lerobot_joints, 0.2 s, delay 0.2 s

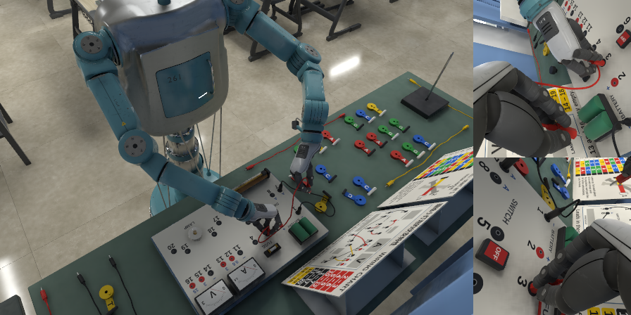R joints 63 9 -72 43 89 -38 -62, 607 -25 62, 25 2 -97, 26 96 9, 0, tips 13 39 124, 23 46 124, 4 57 126. L joints 64 30 -61 81 63 -52 -42, 611 117 189, 44 11 -89, -26 97 0, 3, tips 15 -35 124, 25 -50 125, 7 -56 125. Torso joints 378. Base. Camera 958 -411 1026, -51 38 -77, 59 81 1
{"right_j1.pos": 63.1, "right_j2.pos": 8.7, "right_j3.pos": -72.4, "right_j4.pos": 43.1, "right_j5.pos": 88.7, "right_j6.pos": -38.3, "right_j7.pos": -62.2, "right_grip.pos": 0, "right_thumb_x.pos": 12.6, "right_thumb_y.pos": 38.7, "right_thumb_z.pos": 123.6, "right_index_x.pos": 23.2, "right_index_y.pos": 45.6, "right_index_z.pos": 124.1, "right_middle_x.pos": 4.5, "right_middle_y.pos": 57.3, "right_middle_z.pos": 126.3, "left_j1.pos": 63.7, "left_j2.pos": 29.9, "left_j3.pos": -61.4, "left_j4.pos": 80.9, "left_j5.pos": 63.2, "left_j6.pos": -51.8, "left_j7.pos": -41.9, "left_grip.pos": 4, "left_thumb_x.pos": 14.6, "left_thumb_y.pos": -34.5, "left_thumb_z.pos": 124.0, "left_index_x.pos": 24.5, "left_index_y.pos": -50.1, "left_index_z.pos": 125.2, "left_middle_x.pos": 6.6, "left_middle_y.pos": -55.8, "left_middle_z.pos": 124.9, "t1.pos": 378.0, "forward.pos": 0.0, "left.pos": 0.0, "turn_left.pos": 0.0}

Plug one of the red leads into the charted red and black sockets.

{"right_j1.pos": 63.2, "right_j2.pos": 9.3, "right_j3.pos": -72.7, "right_j4.pos": 44.8, "right_j5.pos": 87.8, "right_j6.pos": -38.1, "right_j7.pos": -60.6, "right_grip.pos": 8, "right_thumb_x.pos": 13.5, "right_thumb_y.pos": 32.0, "right_thumb_z.pos": 124.2, "right_index_x.pos": 23.0, "right_index_y.pos": 55.3, "right_index_z.pos": 126.0, "right_middle_x.pos": 3.8, "right_middle_y.pos": 60.9, "right_middle_z.pos": 125.6, "left_j1.pos": 63.8, "left_j2.pos": 29.9, "left_j3.pos": -61.4, "left_j4.pos": 80.9, "left_j5.pos": 63.2, "left_j6.pos": -51.8, "left_j7.pos": -41.9, "left_grip.pos": 0, "left_thumb_x.pos": 16.0, "left_thumb_y.pos": -45.1, "left_thumb_z.pos": 120.4, "left_index_x.pos": 22.5, "left_index_y.pos": -44.4, "left_index_z.pos": 122.9, "left_middle_x.pos": 6.2, "left_middle_y.pos": -51.3, "left_middle_z.pos": 123.0, "t1.pos": 378.0, "forward.pos": -0.3, "left.pos": 0.0, "turn_left.pos": 0.0}
